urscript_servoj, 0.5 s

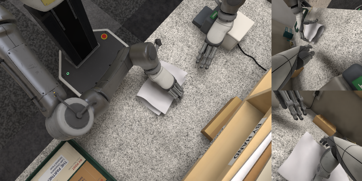R joints 68 26 -105 108 23 -75 116, 547 29 20, -2 0 -100, 100 5 -2, 104, tips 6 -35 118, 25 137 117, 7 137 118, -11 137 114. L joints 84 65 -130 97 -15 6 57, 614 289 75, 37 21 -91, -4 98 21, 37, tips 30 -105 101, 29 -154 104, 5 -162 114, -19 -156 105. Torso joints 850. Camera 623 -233 953, -15 17 -97, 75 66 -1
servoj([1.1928, 0.4570, -1.8367, 1.8766, 0.3972, -1.3177, 2.0189]) # right
rq_move(0) # right
set_thumb([0.006, -0.035, 0.118]) # right
set_index([0.025, 0.137, 0.117]) # right
set_middle([0.007, 0.137, 0.118]) # right
set_ring([-0.011, 0.137, 0.114]) # right
servoj([1.4709, 1.1328, -2.2710, 1.6934, -0.2688, 0.1080, 0.9998]) # left
rq_move(163) # left
set_thumb([0.030, -0.105, 0.101]) # left
set_index([0.029, -0.154, 0.104]) # left
set_middle([0.005, -0.162, 0.114]) # left
set_ring([-0.019, -0.156, 0.105]) # left
set_torso([0.850])

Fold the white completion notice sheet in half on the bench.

servoj([1.1701, 0.4450, -1.8431, 1.8444, 0.3748, -1.3023, 2.0190]) # right
set_thumb([0.006, -0.036, 0.118]) # right
set_ring([-0.011, 0.138, 0.114]) # right
rq_move(162) # left
set_thumb([0.030, -0.104, 0.101]) # left
set_index([0.029, -0.155, 0.104]) # left
set_middle([0.005, -0.166, 0.109]) # left
